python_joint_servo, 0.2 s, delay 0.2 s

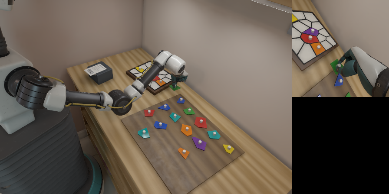R joints 61 23 67 28 -87 -18, 674 -395 83, -1 0 -100, 98 19 -1, 2, tips 15 34 124, 16 59 126, 7 43 69, -10 41 60, -22 40 55. Torso joints 233. Base. Camera -116 -778 772, 59 44 -68, 63 -78 4
arm.servo_j([1.066, 0.397, 1.172, 0.492, -1.513, -0.314])
arm.gripper.move(0.002)
arm.move_thumb(0.015, 0.034, 0.124)
arm.move_index(0.016, 0.059, 0.126)
arm.move_middle(0.007, 0.043, 0.069)
arm.move_ring(-0.010, 0.041, 0.060)
arm.move_little(-0.022, 0.040, 0.055)
torso.move(0.233)
base.move(0.000, 0.000, 0.000)

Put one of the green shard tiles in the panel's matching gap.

arm.servo_j([1.251, 0.208, 0.850, 0.395, -1.390, -0.464])
arm.gripper.move(0.000)
arm.move_thumb(0.015, 0.040, 0.123)
arm.move_index(0.017, 0.053, 0.124)
arm.move_little(-0.021, 0.040, 0.055)
